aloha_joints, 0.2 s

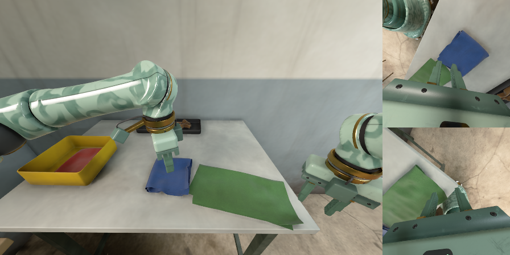R joints 100 75 -72 132 141 -125 -40, 404 -316 908, 0 0 -100, -63 -77 0, 43. L joints 117 25 -82 105 144 -120 53, 475 62 971, 0 -5 -100, 94 35 -2, 23. Torso joints 187. Base. Head 0 32. Camera 227 0 1241, 85 0 -52, 0 -100 0
[2.035, 0.440, -1.423, 1.833, 2.519, -2.092, 0.925, 0.21, 1.742, 1.315, -1.251, 2.300, 2.458, -2.181, -0.698, 0.39, 0.187, 0.000, 0.000, 0.000, 0.000, 0.551]

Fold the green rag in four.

[2.035, 0.440, -1.422, 1.834, 2.519, -2.092, 0.925, 0.21, 1.749, 1.291, -1.238, 2.259, 2.485, -2.215, -0.779, 0.43, 0.187, 0.000, 0.000, 0.000, -0.002, 0.551]
